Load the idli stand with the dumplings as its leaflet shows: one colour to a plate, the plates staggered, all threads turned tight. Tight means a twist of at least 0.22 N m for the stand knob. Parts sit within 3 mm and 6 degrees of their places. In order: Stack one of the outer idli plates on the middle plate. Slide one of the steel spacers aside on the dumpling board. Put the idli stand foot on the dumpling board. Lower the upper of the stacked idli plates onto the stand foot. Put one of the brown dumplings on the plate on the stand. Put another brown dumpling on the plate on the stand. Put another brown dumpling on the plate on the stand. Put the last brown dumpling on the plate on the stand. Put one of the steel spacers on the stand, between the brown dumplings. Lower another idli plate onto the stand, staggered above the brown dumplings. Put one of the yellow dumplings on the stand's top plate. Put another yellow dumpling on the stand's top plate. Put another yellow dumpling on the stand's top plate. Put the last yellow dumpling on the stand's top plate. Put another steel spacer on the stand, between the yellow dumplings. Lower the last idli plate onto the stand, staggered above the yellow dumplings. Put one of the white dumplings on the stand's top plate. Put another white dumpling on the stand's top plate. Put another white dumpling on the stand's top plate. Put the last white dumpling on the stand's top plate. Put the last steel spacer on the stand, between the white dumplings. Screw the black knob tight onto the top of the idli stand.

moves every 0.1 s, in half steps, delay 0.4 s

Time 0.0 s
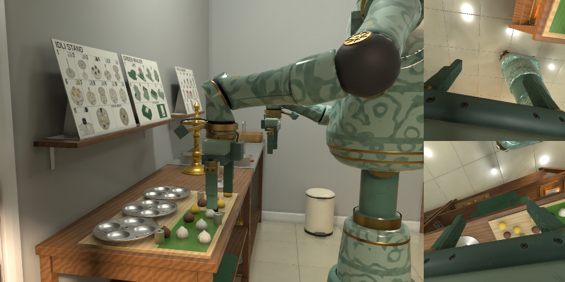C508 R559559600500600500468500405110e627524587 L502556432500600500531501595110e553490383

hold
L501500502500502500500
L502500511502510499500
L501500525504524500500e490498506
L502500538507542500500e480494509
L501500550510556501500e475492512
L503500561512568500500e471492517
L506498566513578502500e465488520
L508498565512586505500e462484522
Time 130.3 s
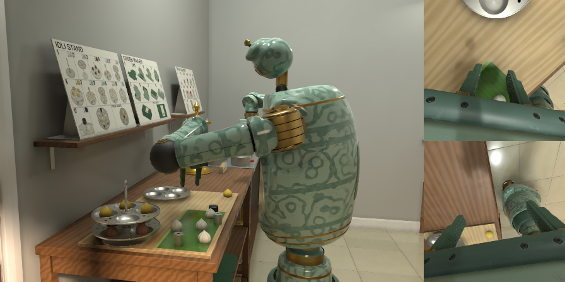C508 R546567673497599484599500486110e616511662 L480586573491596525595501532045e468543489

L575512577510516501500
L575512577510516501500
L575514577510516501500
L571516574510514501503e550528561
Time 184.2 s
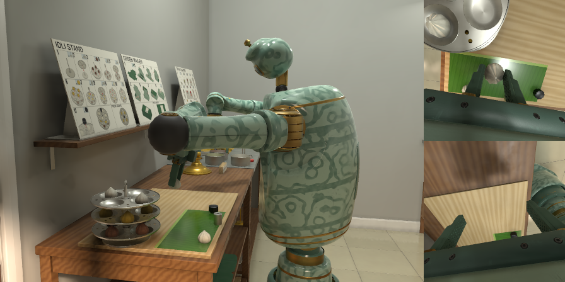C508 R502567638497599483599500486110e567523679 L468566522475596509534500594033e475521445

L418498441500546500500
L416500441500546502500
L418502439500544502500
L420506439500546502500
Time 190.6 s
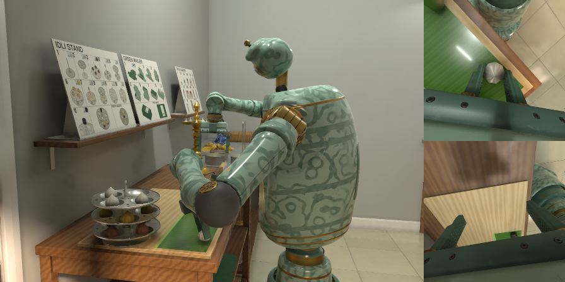C508 R502567637498599483599500486110e567523679 L493602500524597510537500407034e499556426

L436428528500460498500
L428434533500460498500
L422440533500458500500
L418448531500458500500
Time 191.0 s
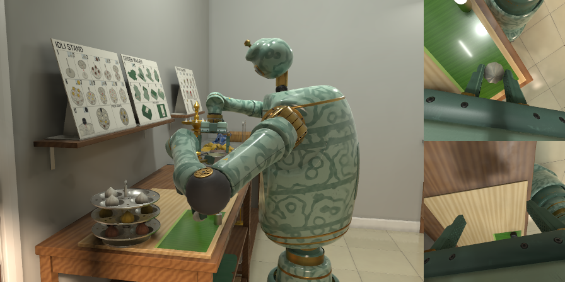C508 R502567637498599483599500486110e567523679 L486586503520597515557500418034e493548427

L416454531500458502500
L412460532500460502500
L410466532500460502500
L410476532500458500500e469490546
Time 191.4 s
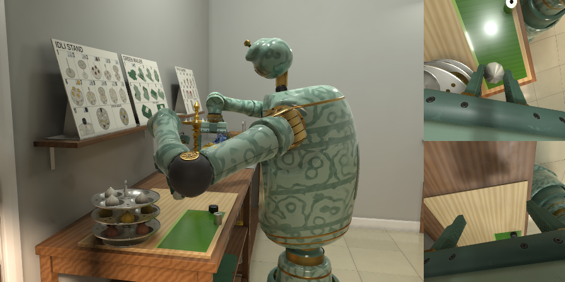C508 R501567637498599483599500486110e567523679 L470573510516597520579500439034e484541434

L414490530500456502500e473500546
L441518520500462502500
L471538510500472502500
L490532501500484502500
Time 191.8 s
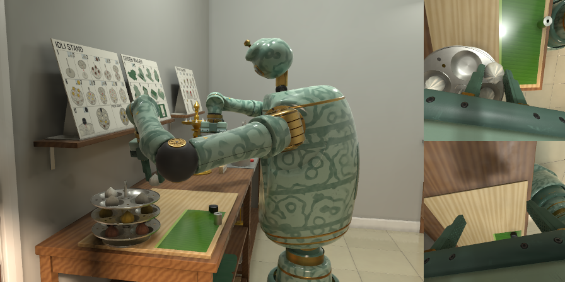C508 R501567637497599483599500486110e567523679 L451566517510597524594499465034e477537443

hold
hold
hold
L498512500
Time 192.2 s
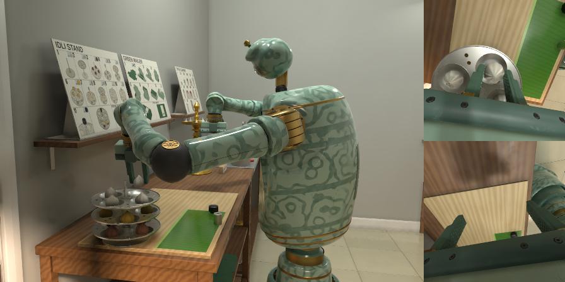C508 R501567637498599483599500486110e567523679 L442571519504597525599499485034e475540447

L496526500
L498530500
L500524500500500500507
L502514500
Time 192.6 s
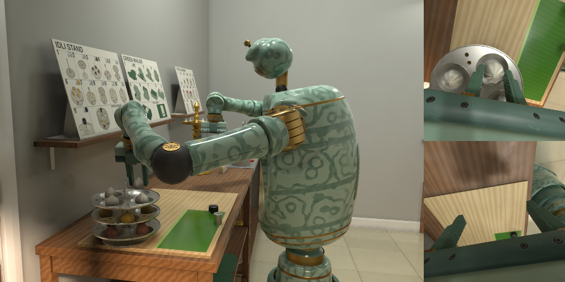C508 R501567638498599483599500486110e567523679 L442571519504597525599500486034e475540447

hold
hold
L502494500
L502472500
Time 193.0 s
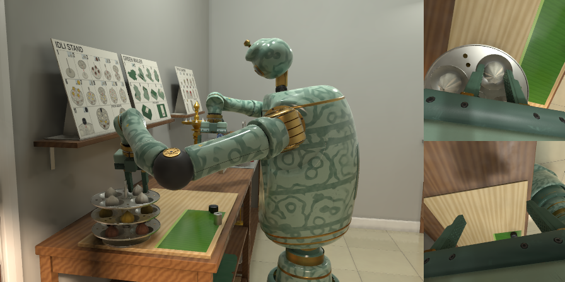C508 R502567637498599483599500486110e567523679 L442577519504597525599500486041e476544447

L506452502502502500500
L535454510512514497500
L569474518520524497500
L590504522520524495500
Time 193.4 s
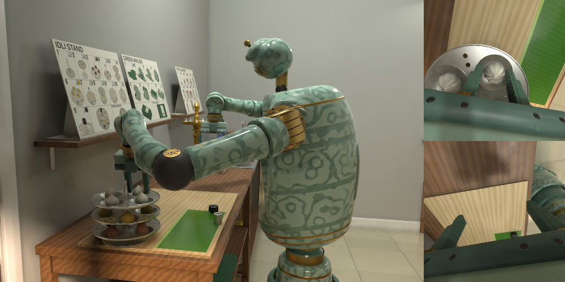C508 R501567637498599483599500486110e567523679 L442575519504597525599500486041e476542447

L598526524518522495500
L600536526518520493500
L598536526518520493500e529550486
L598538524516522493500e528552492
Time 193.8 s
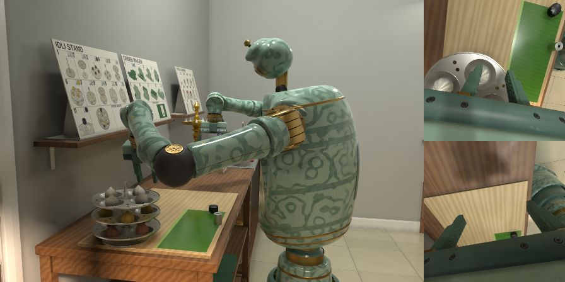C508 R502567637498599483599500486110e567523679 L454570523509593534596501473041e478542443

L600538524515522491500
L600538524515520491500
L600536524515520491500
L598538524515520491500
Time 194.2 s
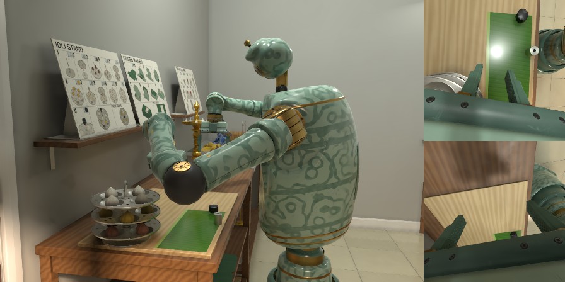C508 R502567637498599483599500486110e567523679 L474578528519588543591501459041e484552439

L592540522513520489500
L569544516511518491500
L543544507510514493500e536544502
L518528503506508496500
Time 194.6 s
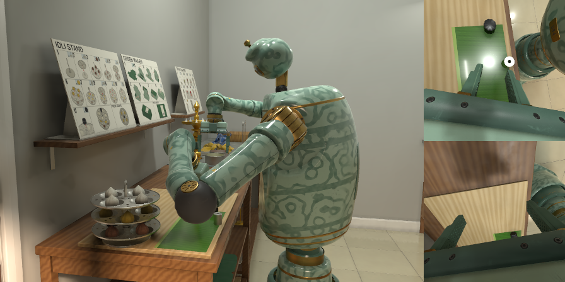C508 R502567637498599483599500486110e567523679 L495586533530582549584501446041e490562439

L506510500
L500500500
hold
L500502500
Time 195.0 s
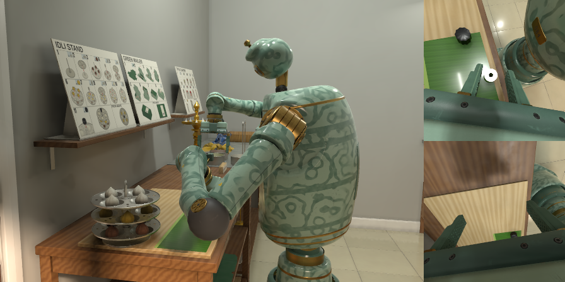C508 R502567637498599483599500486110e567524679 L505594535540577550578500438041e497571440

L498520504
L497538508500500500496
L496544506
L500538502
L502524500
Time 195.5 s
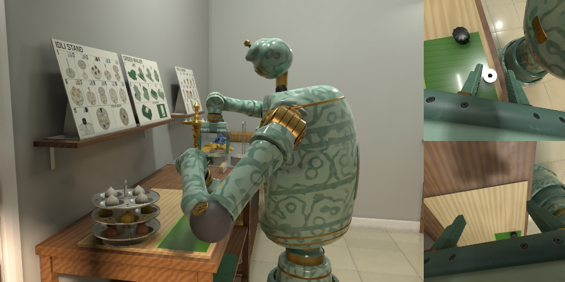C508 R502567637498599483599500486110e567523679 L505596536540577550578500438041e497572440

L500508500500498500463
L500500500
hold
hold
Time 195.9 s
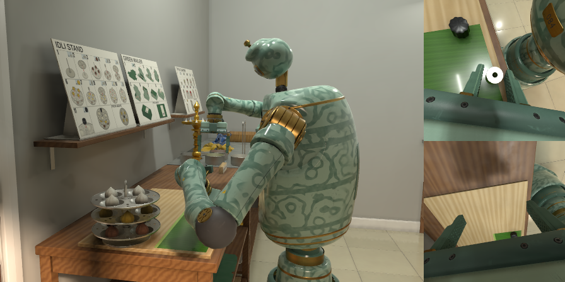C508 R502567637498599483599500486110e567523679 L504604537540577550578500438037e500575441

L500494500
L500470500
L498444498500496500500
L480430493500478500500
L457426487500458500500
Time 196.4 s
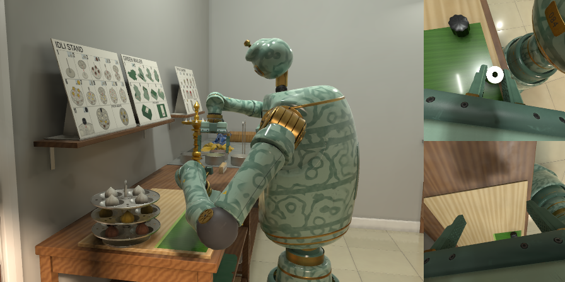C508 R502567637498599483599500486110e567523679 L504604537540576551579500438027e500575440

L434432476500452500500
L420440469502454500500e507454457
L410444464502454500500e511456459
L407450462500452500500
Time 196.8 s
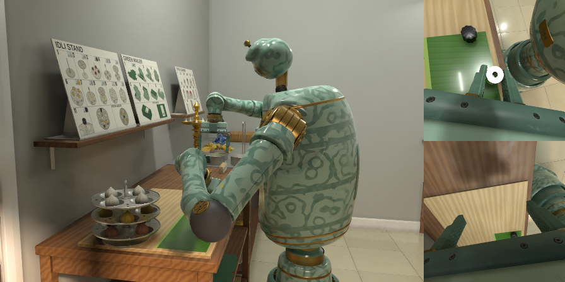C508 R501567638498599483599500486110e567523679 L500590535531577556588500452027e497568437

L407450462500452500500
L405450462500452500500
L405450460500450500500
L407452460500450500500
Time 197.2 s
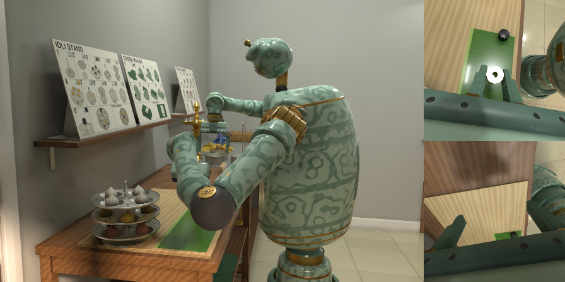C508 R502567637497599483599500486110e567523679 L482578528510577563599500484027e498558428

L407450458500450500500
L407450458500450502500
L407450458500452502500
L411454460500452500500
